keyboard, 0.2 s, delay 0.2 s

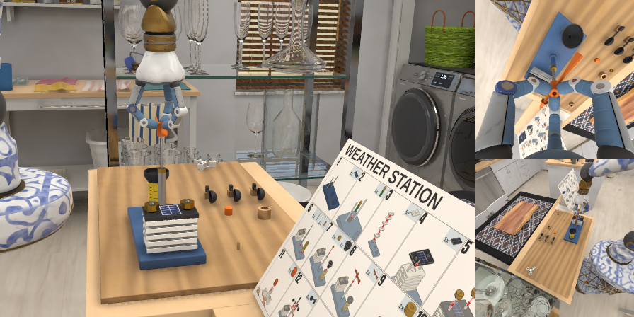R -140 221 1002, 1 100 3, 95 -2 33, 11, tips 0 -14 132, 12 6 132, -11 6 132. Base. Camera 1336, 1 27 96, 100 -3 0

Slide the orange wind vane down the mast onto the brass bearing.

> f2 x11
